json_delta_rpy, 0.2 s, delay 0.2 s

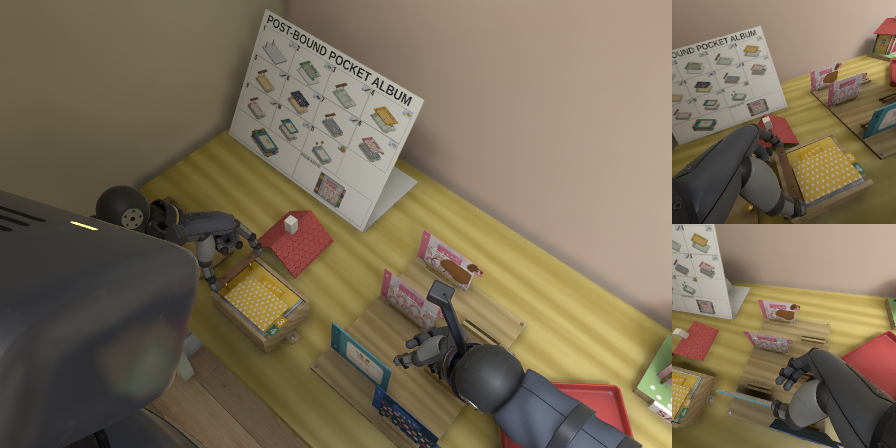R 409 -137 137, -14 61 -78, 87 -30 -39, 20, tips 14 29 124, 23 64 125, 6 64 126, -10 41 66, -22 39 60. L 439 189 94, -10 -39 -92, -97 26 0, 56, tips 15 1 125, 15 -96 125, 7 -45 62, -10 -43 56, -22 -42 51. Base. Camera 61 -177 896, 54 26 -80, 45 -89 2

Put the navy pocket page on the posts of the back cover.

{"right": {"position": {"x": -20.3, "y": -26.5, "z": -6.5}, "rotation": {"roll": 0.5, "pitch": -6.6, "yaw": 0.4}}, "left": {"grip": 0.42}}
